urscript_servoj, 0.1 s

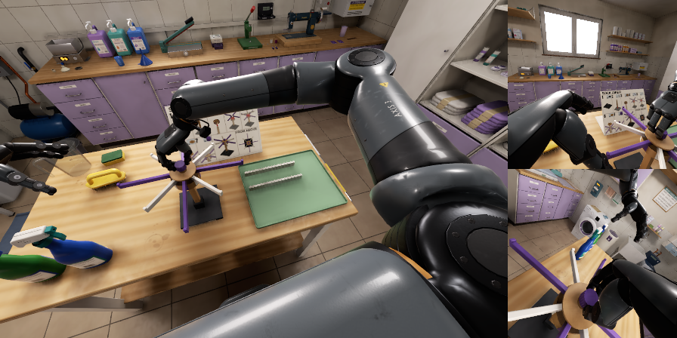R joints 89 44 -84 97 112 -46 -29, 541 68 285, 1 -1 -100, -2 100 -1, 21, tips 15 28 123, 25 68 125, 6 63 124, -13 41 62. L joints -6 72 17 114 107 -52 18, 538 332 379, 7 -69 -72, -99 7 -15, 96, tips 17 13 122, 29 -106 123, 6 -107 125, -18 -107 121. Torso joints 846. Base. Head -20 52. Camera 121 -27 715, 58 -21 -78, -34 -94 0
servoj([1.5528, 0.7634, -1.4653, 1.6920, 1.9610, -0.8049, -0.5109]) # right
rq_move(200) # right
set_thumb([0.015, 0.028, 0.123]) # right
set_index([0.025, 0.068, 0.125]) # right
set_middle([0.006, 0.063, 0.124]) # right
set_ring([-0.013, 0.041, 0.062]) # right
servoj([-0.1089, 1.2594, 0.3010, 1.9836, 1.8708, -0.9085, 0.3167]) # left
rq_move(0) # left
set_thumb([0.017, 0.013, 0.122]) # left
set_index([0.029, -0.106, 0.123]) # left
set_middle([0.006, -0.107, 0.125]) # left
set_ring([-0.018, -0.107, 0.121]) # left
set_torso([0.846])
set_base([0.000, 0.000, 0.0000])
set_head([-0.3497, 0.9001])

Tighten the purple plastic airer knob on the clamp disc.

servoj([1.6726, 0.8298, -1.6597, 1.8616, 1.6719, -0.5761, 0.0622]) # right
rq_move(239) # right
set_thumb([0.021, 0.059, 0.110]) # right
set_index([0.023, 0.048, 0.118]) # right
set_middle([0.006, 0.050, 0.118]) # right
set_ring([-0.013, 0.041, 0.059]) # right
servoj([-0.1096, 1.2585, 0.2988, 1.9839, 1.8686, -0.9061, 0.3157]) # left
set_torso([0.847])
set_base([0.000, 0.000, 0.0004])
